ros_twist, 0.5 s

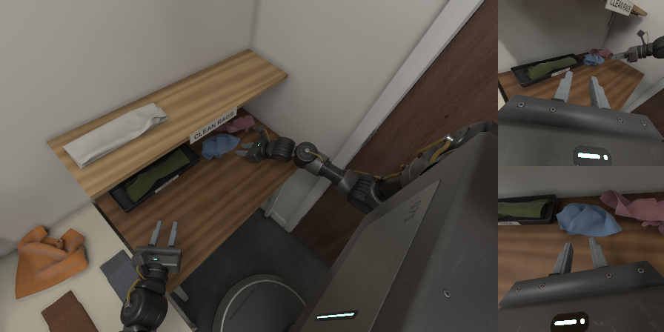R 586 -324 99, 78 14 -61, 21 -98 5, 32. L 491 98 192, 65 -73 -21, -74 -67 0, 32. Camera 224 172 868, 30 -49 -82, -73 -67 13

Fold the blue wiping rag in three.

right_twist: {linear: {x: 0.046, y: 0.081, z: -0.026}, angular: {x: -0.46, y: -0.12, z: 0.39}}
right_gripper: {position: 0.029}
left_twist: {linear: {x: 0.000, y: 0.000, z: 0.000}, angular: {x: 0.00, y: 0.00, z: 0.00}}
left_gripper: {position: 0.032}
